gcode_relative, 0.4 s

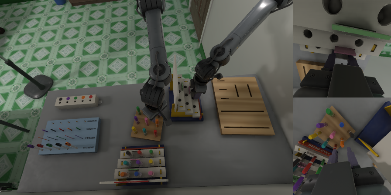R 363 -222 171, 0 1 -100, -66 75 1, 32. L 210 3 85, 0 -1 -100, -100 7 0, 39. Base. Camera 617 -210 838, -47 -7 -88, 3 99 -10

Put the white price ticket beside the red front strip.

T2 G91 G1 X-0.2 Y-1.2 Z-5.6 A0.0 B0.0 C0.0 S29.4
